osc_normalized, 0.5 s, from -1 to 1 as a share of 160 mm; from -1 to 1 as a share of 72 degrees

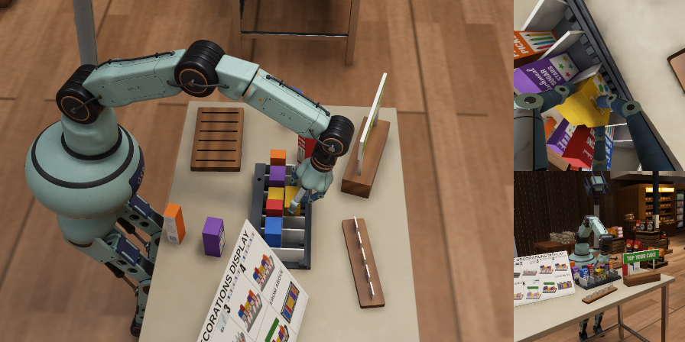R 548 -166 87, -29 0 -96, 47 -87 -15, 50, tips 0 -47 146, 4 2 145, -40 24 146. Base. Camera 537 -1206 1389, -7 65 -75, 100 7 -2

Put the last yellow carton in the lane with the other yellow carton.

[0.001, 0.000, -0.051, 0.000, 0.000, 0.000, 0.27, 0.000, -0.073, 0.009, 0.050, 0.026, 0.021, -0.084, 0.068, 0.013, 0.000, 0.000, 0.000]
